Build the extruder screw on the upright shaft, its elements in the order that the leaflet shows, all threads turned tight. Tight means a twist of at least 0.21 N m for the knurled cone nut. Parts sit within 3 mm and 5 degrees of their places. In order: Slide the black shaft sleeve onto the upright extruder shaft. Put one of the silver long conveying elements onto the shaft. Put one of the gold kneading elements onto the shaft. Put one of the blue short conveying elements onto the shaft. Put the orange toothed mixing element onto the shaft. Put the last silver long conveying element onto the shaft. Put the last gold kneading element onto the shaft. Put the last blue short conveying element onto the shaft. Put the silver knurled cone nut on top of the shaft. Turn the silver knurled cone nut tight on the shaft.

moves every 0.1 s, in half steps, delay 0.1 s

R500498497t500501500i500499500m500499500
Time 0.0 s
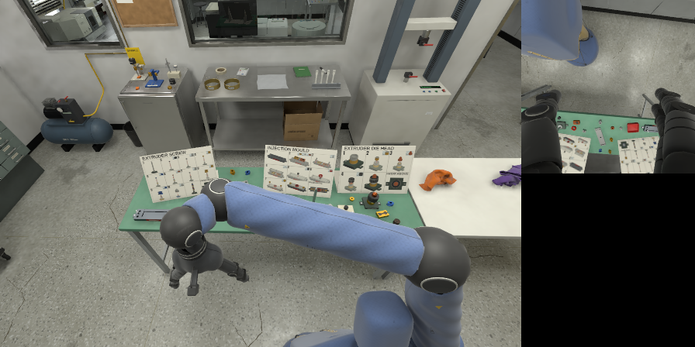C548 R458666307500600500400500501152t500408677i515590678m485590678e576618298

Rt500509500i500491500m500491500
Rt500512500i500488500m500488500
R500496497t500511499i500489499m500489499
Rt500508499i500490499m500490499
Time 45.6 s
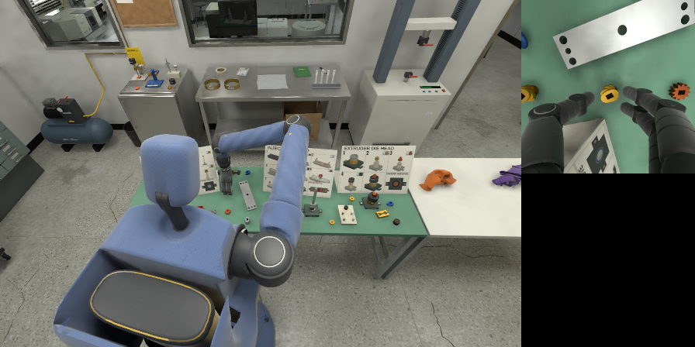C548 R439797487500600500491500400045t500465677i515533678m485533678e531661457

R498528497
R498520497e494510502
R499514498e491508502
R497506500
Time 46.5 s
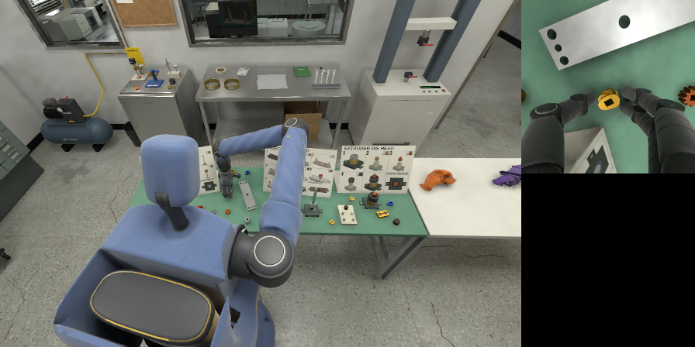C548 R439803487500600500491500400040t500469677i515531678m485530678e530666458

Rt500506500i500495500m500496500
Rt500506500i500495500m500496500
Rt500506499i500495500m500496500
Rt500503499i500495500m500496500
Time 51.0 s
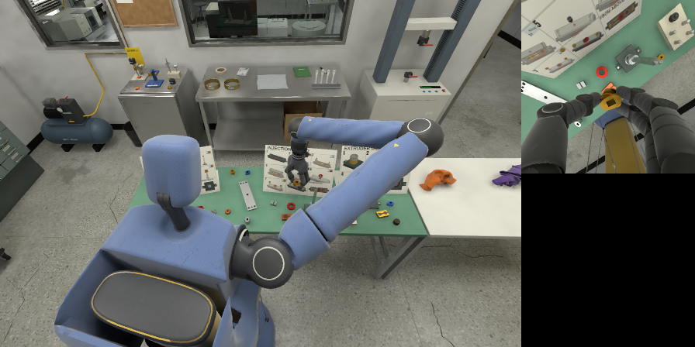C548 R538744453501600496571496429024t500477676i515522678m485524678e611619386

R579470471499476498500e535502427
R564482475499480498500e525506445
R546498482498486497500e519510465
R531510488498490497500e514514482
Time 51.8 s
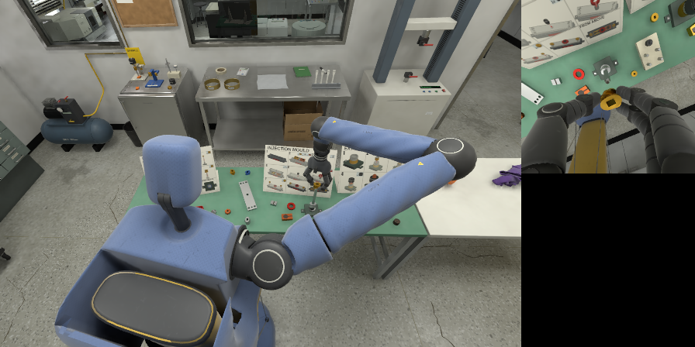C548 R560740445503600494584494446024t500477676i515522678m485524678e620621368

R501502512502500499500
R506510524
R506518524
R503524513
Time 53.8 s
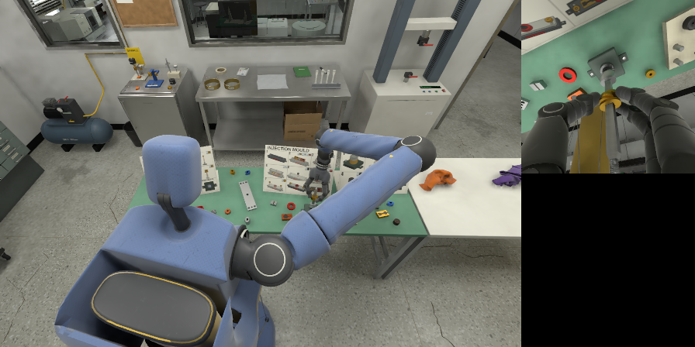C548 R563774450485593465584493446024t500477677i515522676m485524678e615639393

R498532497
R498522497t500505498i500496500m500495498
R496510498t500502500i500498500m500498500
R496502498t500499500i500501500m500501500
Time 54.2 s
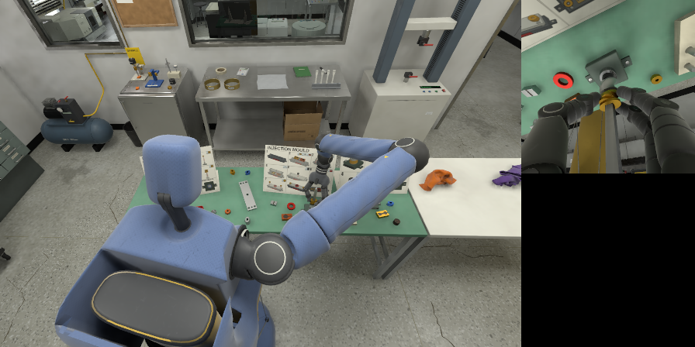C548 R563782450484592464584494446024t500477677i515523677m485524678e614644395

Rt500498500i500502500m500502500
Rt500497500i500503500m500503500
Rt500496500i500504500m500504500
Rt500491500i500509500m500508500
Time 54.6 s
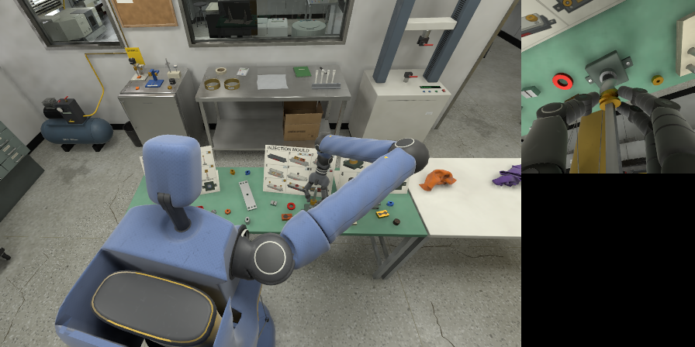C548 R562783450484592464584494446030t500474677i515526678m485526679e614645395

Rt500493499i500507500m500505499
Ri500502500
Ri500499500
hold
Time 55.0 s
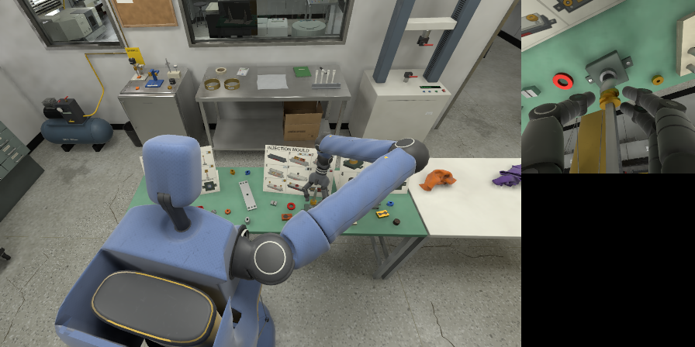C548 R562783450484592464584494446044t500466676i515532678m485532678e614644395

hold
R499480498t500499500i500502500m500501500
R499460498
R497436500
R496418498503500498500
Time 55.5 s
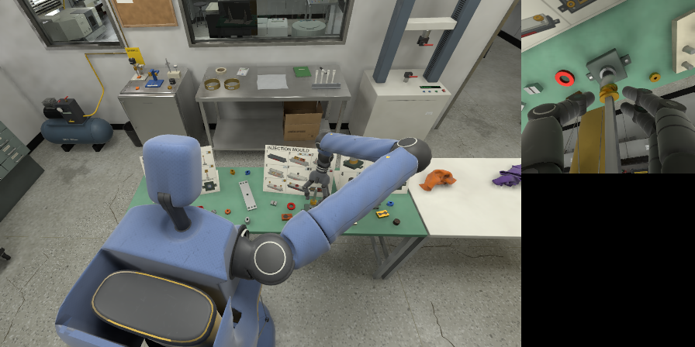C548 R563778450484592464584494446045t500466676i515533678m485533678e615643394

R495406496514502492500e513448452
R495402494526502488500e522446430
R495402494529500485500
R498412497527500486500
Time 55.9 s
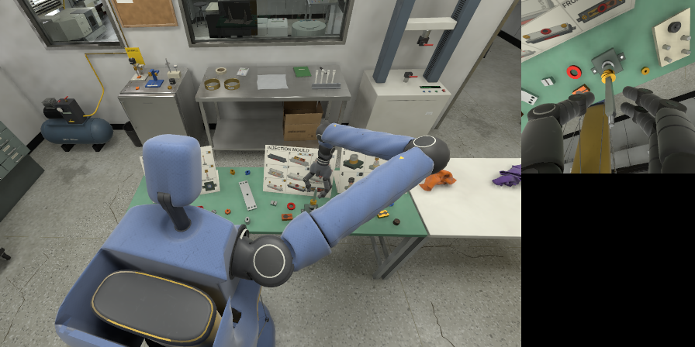C548 R562759450489597477583496445046t500465676i515534678m485533678e618632383

R510434503518502491500
R531458511509506495500
R560484519503510498500e510502474
R586504522502510499500e513512477
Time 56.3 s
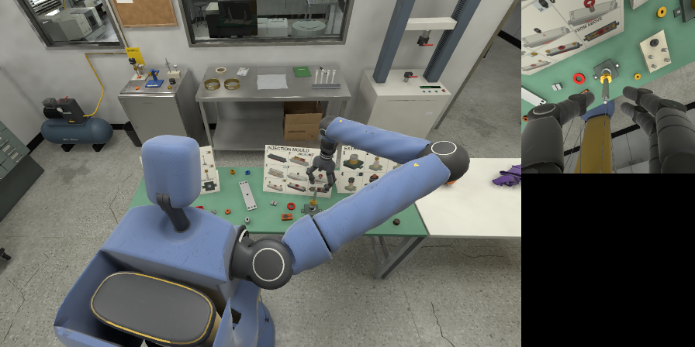C548 R567747452495599489582498442046t500465676i515534678m485533678e621627371

R600516518502510499500e518520474
R606520509503510498500e519526472
R608522505505508496500e519526470
R606524503505508496500e518526471
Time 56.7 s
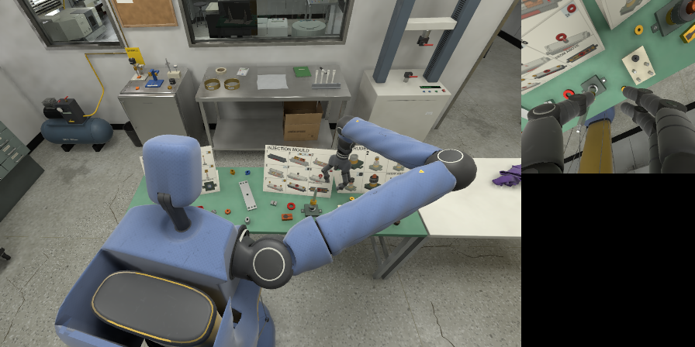C548 R589751456494599490577498436046t500465676i515534678m485533678e625630366

R604524503505508496500e514526479
R605526502504508495500e512524483
R606526503504508495500
R606526503502508496500
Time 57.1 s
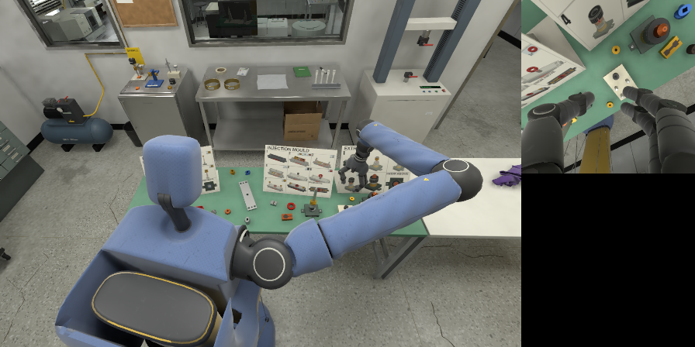C548 R612756457495600493573499432046t500465676i515534678m485533678e628634360

R606526503503508498500e512540496
R606528503505508496500e514548495
R605530502504508495500
R605528502504508495500
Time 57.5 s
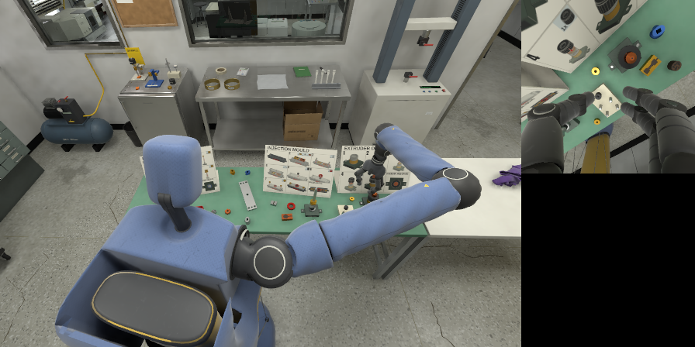C548 R635763458496600495569499428046t500465676i515534678m485533678e630641358

R605526504504508495500e503534513
R605530502504510495500e504546515
R602536501504510495500
R600544498504508495500
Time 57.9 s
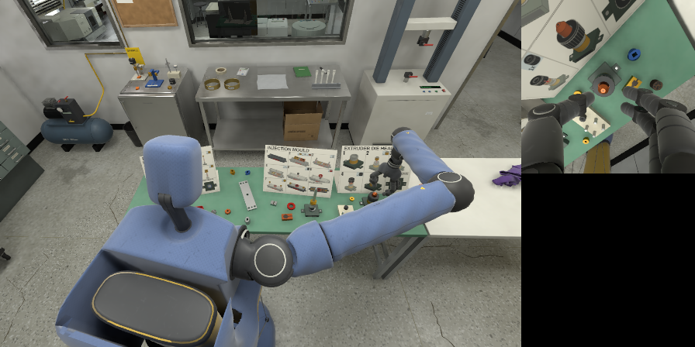C548 R657770459497600497564499423046t500465676i515534678m485533678e631648360

R592556497504508495500
R579568494504508495500
R558570493504506495500e498562527
R538566493e501570517
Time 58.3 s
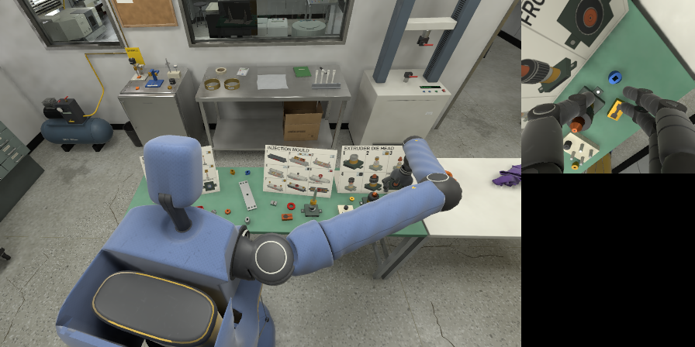C548 R676783459499600498560499420046t500465676i515534678m485533678e630656366

R522556493e505566509
R509542495503502498500
R500520497
hold
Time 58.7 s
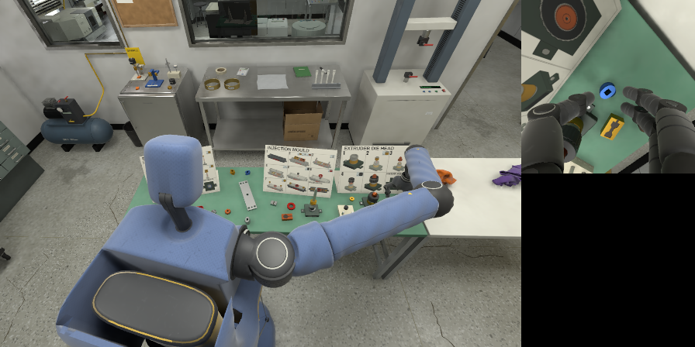C548 R681794458500600500559500419046t500465676i515534678m485533678e631667367

hold
hold
R496514501
R494530502
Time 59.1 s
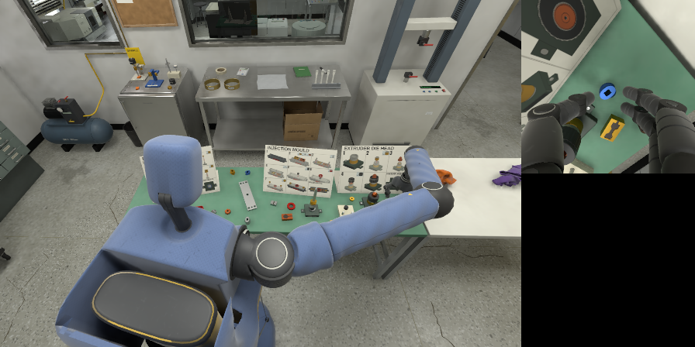C548 R681794458500600500558500419046t500465676i515534678m485533678e631667367

R494534502
R497528500
R498520497
R499514498
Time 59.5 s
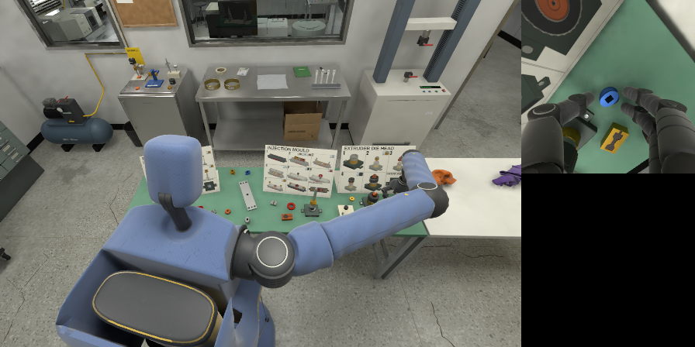C548 R680802459500600500559500419046t500465676i515534678m485533678e630671369

hold
R496500498
Rt500505500i500496500m500496500
hold
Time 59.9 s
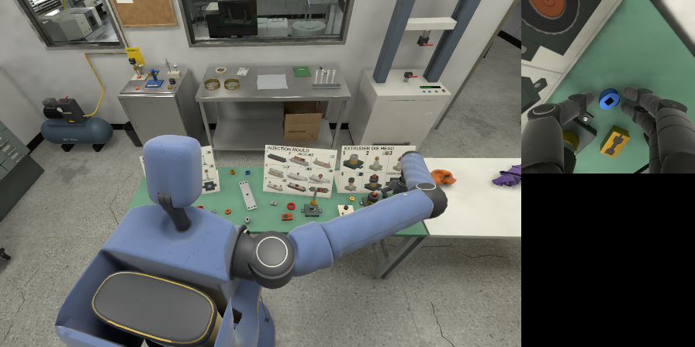C548 R680803459500600500559500419046t500466676i515534678m485533678e630672370

hold
Rt500505500i500496500m500496500
hold
R498500497499500498500t500505500i500496500m500496500
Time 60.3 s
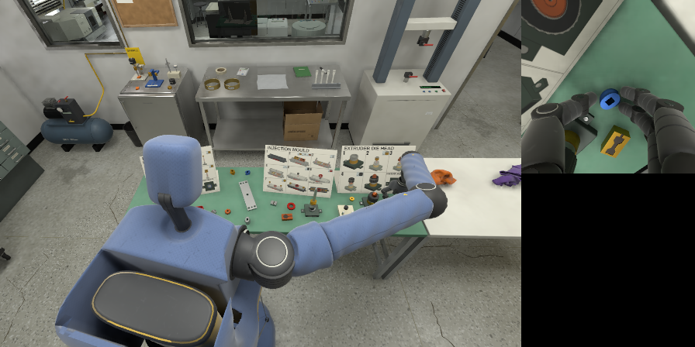C548 R680803459500600500559500419036t500471676i515529678m485529677e630672370

Rt500505500i500496500
Rm500496500
Rt500505500i500496501m500496501
Rt500501500m500501501
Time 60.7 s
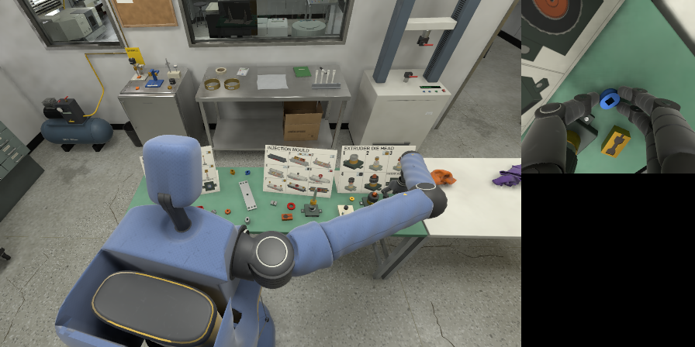C548 R680803459500600500559500419029t500474677i515525678m485526678e630672370

Ri500501500m500500501
Rt500504498i500499499m500498499
Rt500507498i500497499m500496499
Rt500509497i500494498m500494498
R498496497t500508498
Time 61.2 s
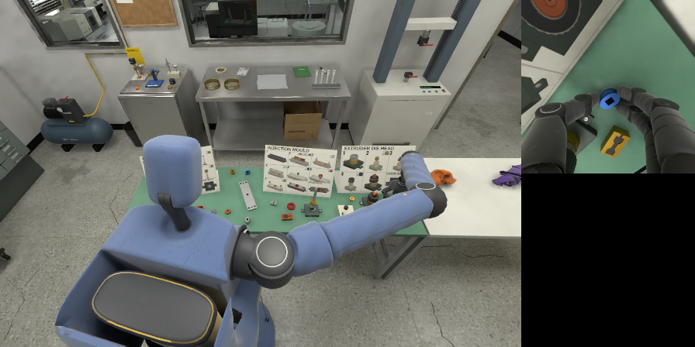C548 R680803459500600500559500419027t500475676i515524678m485525678e630672370

R498490497
R498480497i500496499
R498468497
R496464498
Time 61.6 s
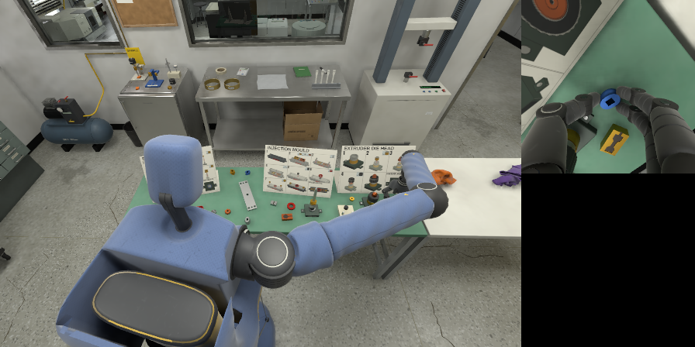C548 R680802459500600500559499419025t500476676i515523677m485525678e630671369

R496464498
R496472498
hold
hold
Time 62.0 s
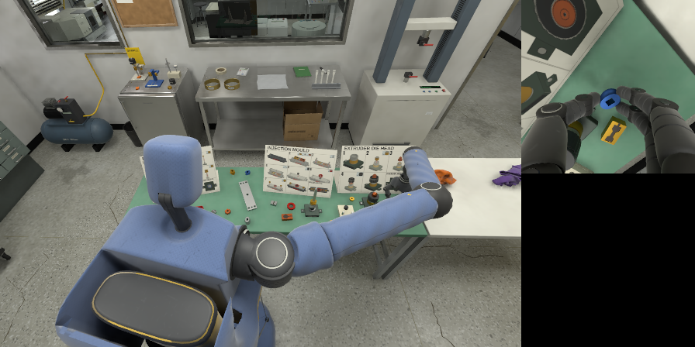C548 R680796459501600500559500419025t500476676i515523677m485525678e631668367

hold
R493474498
R486450495
R469428493500498500500
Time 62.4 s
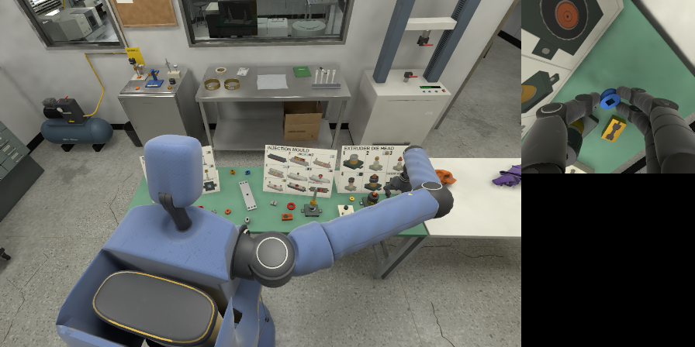C548 R680793459501600500559500419025t500476676i515523677m485525678e631668367

R454418490498496501500
R436416489
R423422489498496504500e505468474
R413434489498496504500e503470478
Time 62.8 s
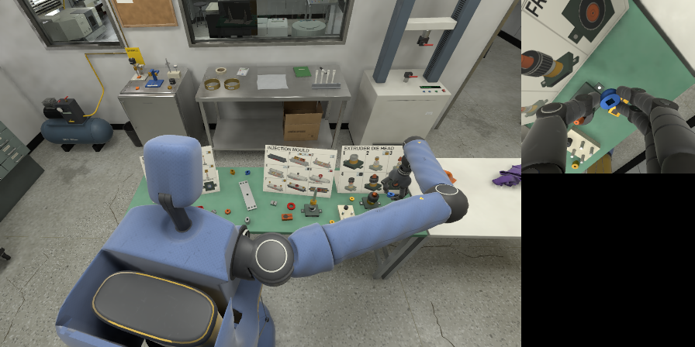C548 R669777457501600500560500420025t500476676i515523677m485525678e633660359

R406444490497496502500e502480483
R399452487495496504500e502488486
R397456489496494505500e501490489
R394456491e499484493
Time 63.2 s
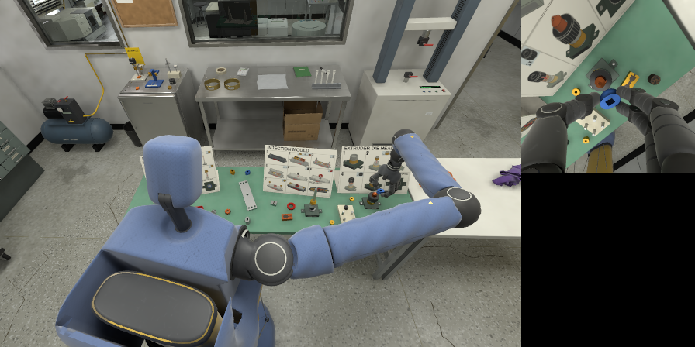C548 R650766455499600499563500422025t500476676i515523677m485525678e634655351

R396460490497496502500e496470498
R394460491497496502500e495472504
R394460491498494504500e497482502
R395460488498494504500e495480506
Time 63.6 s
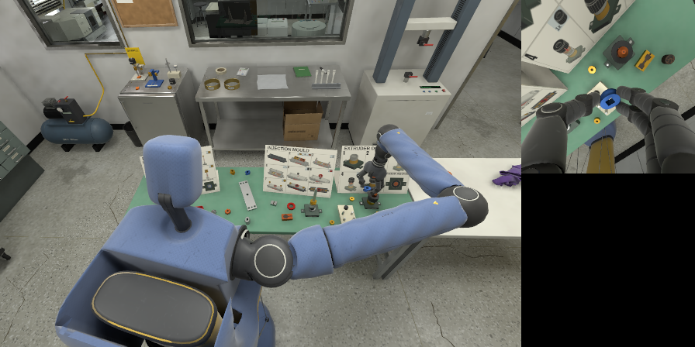C548 R629758453499600498565499424025t500476676i515523677m485525678e634649349

R395460488496496505500e490462513
R395460488496496505500e490462513
R394460491497496502500e491474517
R393462490497496502500e490478520
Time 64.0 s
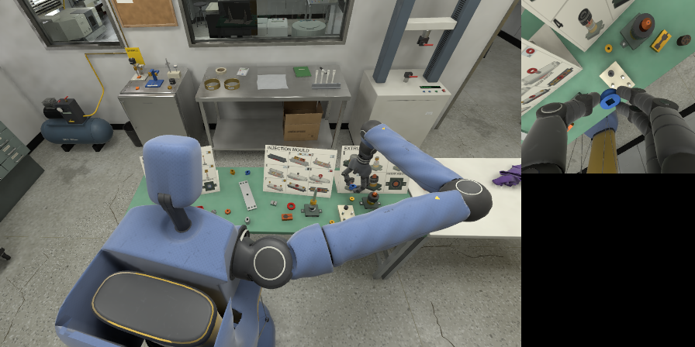C548 R607750451497600497568500427025t500476676i515523677m485525678e633643349

R393464490498496504500e484458522
R396464490498494504500e481454528
R395462488497494502500e483466531
R393464490497494502500e483476536
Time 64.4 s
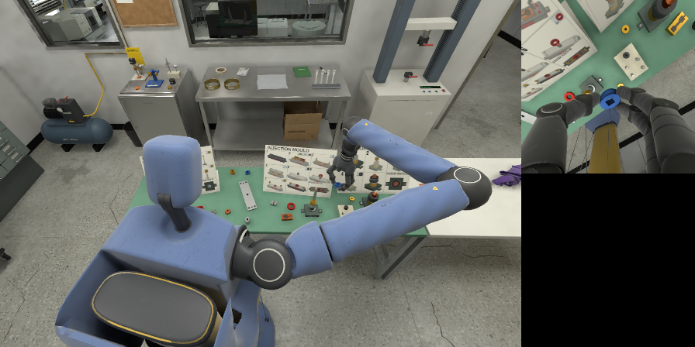C548 R586743449497600496571500429025t500476676i515523677m485525678e630634353

R396468490496496505500e483478534
R408476493498496504500e486484531
R425488492498496504500e488490527
R445504495
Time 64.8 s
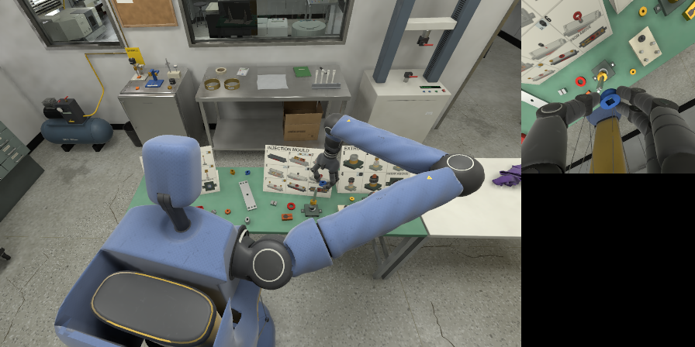C548 R566737447496600495573499431025t500476676i515523677m485525678e626629360

R464514495498498501500
R480510498
R490502497
hold
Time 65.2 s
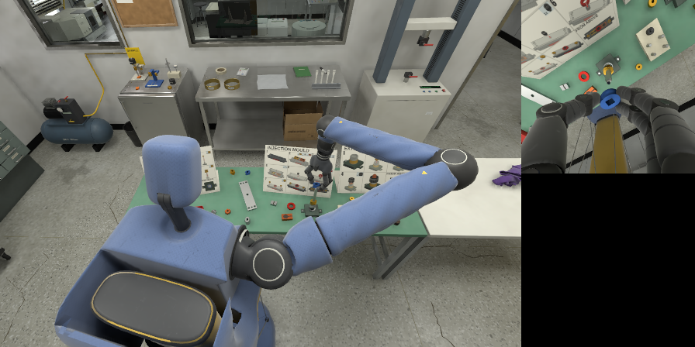C548 R560740446495600494574499432025t500476676i515523677m485525678e624628365

hold
R506504511501500502500
R512512521
R511522517
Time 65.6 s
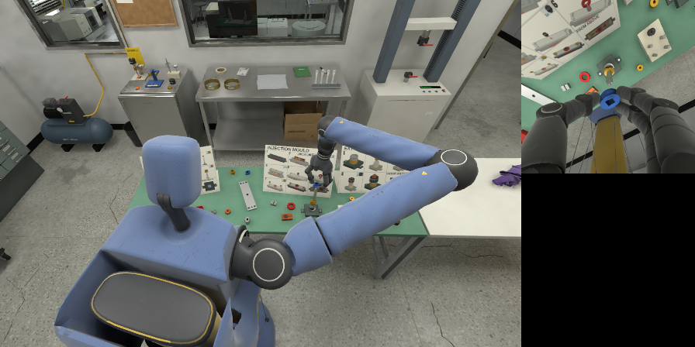C548 R561741448494600494574500432025t500476676i515523677m485525678e624629365

R505526509501500502500
R501526502
R499520498
R496518498
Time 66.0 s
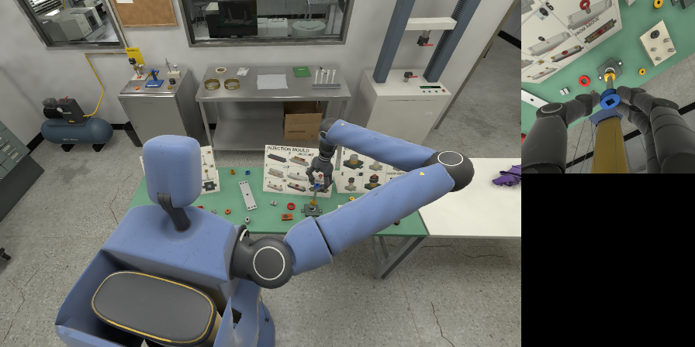C548 R563747450493600494574501432025t500476676i515523677m485525678e625632367

R496520498
R497524500e499510508
R500530500498500501500
R500544500492500506500
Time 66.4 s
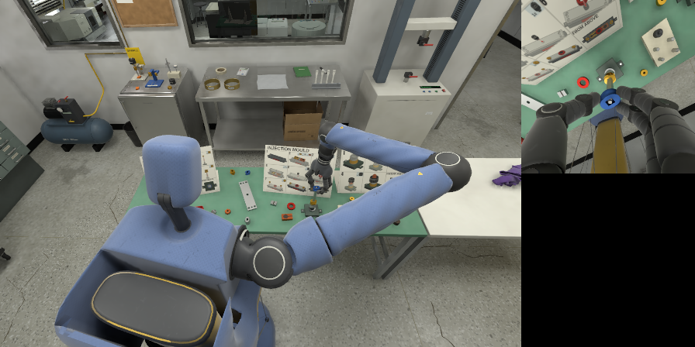C548 R562752450493600494574501432025t500476676i515523677m485525678e625634368

R500560500484500515500m500493498
R502568503479500522500
R502568503476500524500e492542545
R501560502479500519500e489534544
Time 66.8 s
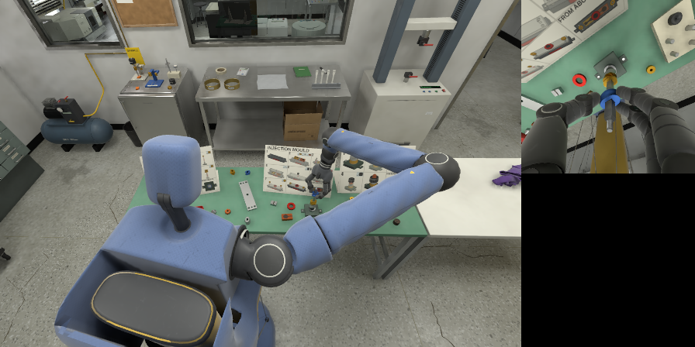C548 R563765450482597481574501432025t500476676i515522677m485525678e625641374

R500550500485500514500e488534540
R499540498492500509500e494528525
R499528498t500505499i500498500m500495499
R498514497t500502499i500499500m500498499
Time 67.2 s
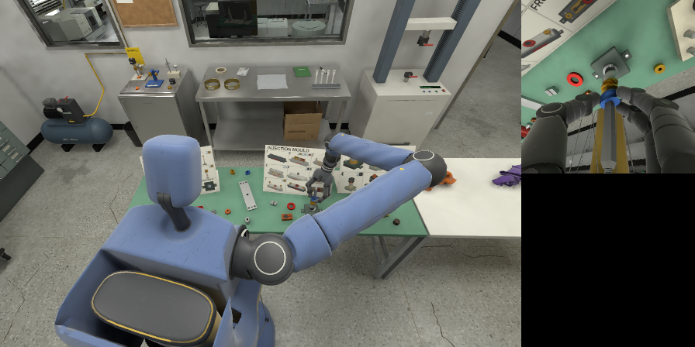C548 R563775451473592472574501432025t500476676i515522677m485524678e622646382

Rt500499500i500501500m500501500
R498498497500500500500t500498500i500502500m500502500
Rt500497500i500504501m500503500
Rt500496500i500505501m500504500
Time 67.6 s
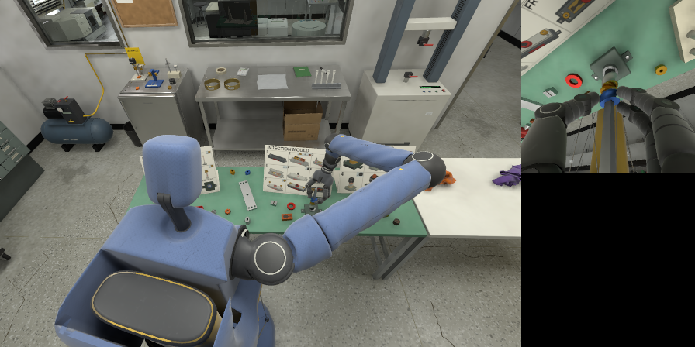C548 R563776450473592472574501432029t500473677i515524677m485526678e622647382

Rt500493500i500508501m500506500
Rt500495500m500504500
hold
hold
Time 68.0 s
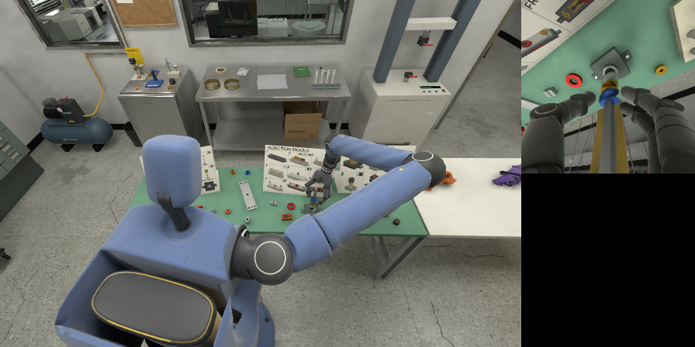C548 R563776450473592472574501432042t500467677i515531678m485532678e622647382

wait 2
R497480500t500498500i500502500m500502500
R496462498502500499500
R496440498506500495500
R495426496511500489500
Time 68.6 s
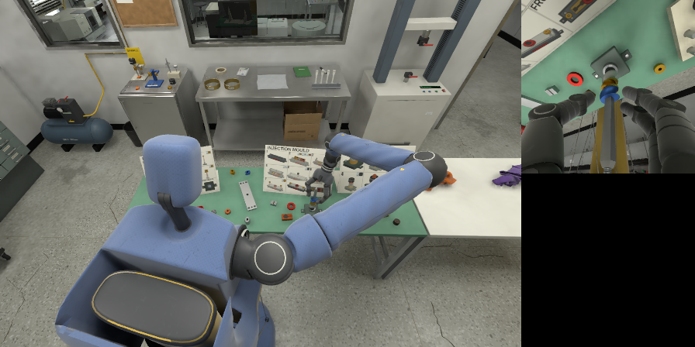C548 R563773451473592472574501432045t500466677i515533678m485533678e623646381

R495410496518500481500
R494404495523500477500e504448456
R491410492520500480500e502450460
R483422488513500485500
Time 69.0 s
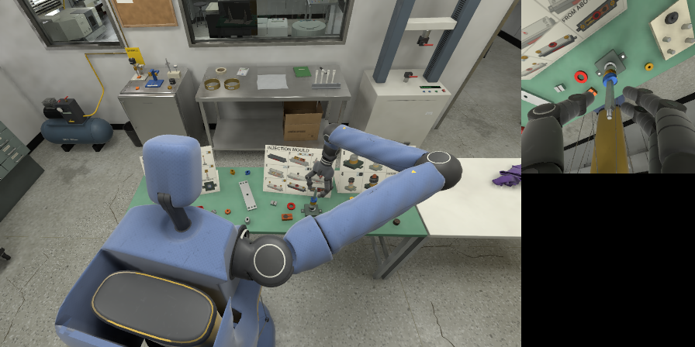C548 R563756450484598484574501432046t500465677i515534678m485534678e624637372

R460446478508502491500
R434466468504502495500
R412496472e485490529
R396516484500500497500e474494558
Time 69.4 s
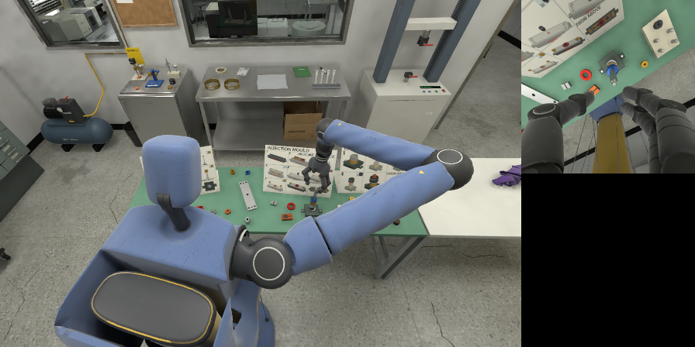C548 R556744446492599492573500431046t500465677i515534678m485534678e624630368

R390530499e466500577
R392536505502498499500e464508581
R395538506e460510582
R396538503503500500500e456512583
